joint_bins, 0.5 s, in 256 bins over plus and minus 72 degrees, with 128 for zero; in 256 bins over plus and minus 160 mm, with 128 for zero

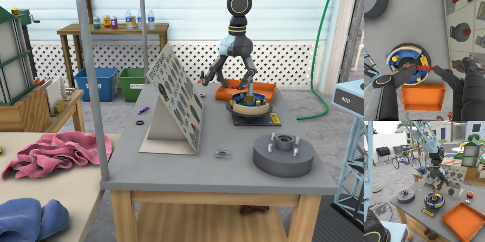R joints 31 15 2 119 0 46 17, 520 -261 156, 0 0 -100, 69 -72 0, 44, tips 0 -33 176, 30 100 175, 0 34 178, -30 101 174. Torso joints 449. Base. Camera 1135 708 555, -35 -83 -44, -92 39 -1

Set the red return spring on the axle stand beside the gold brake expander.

123 126 121 131 130 127 162 49 128 128 128 128 128 128 128 128 128 128 128 128 128 128 128 128
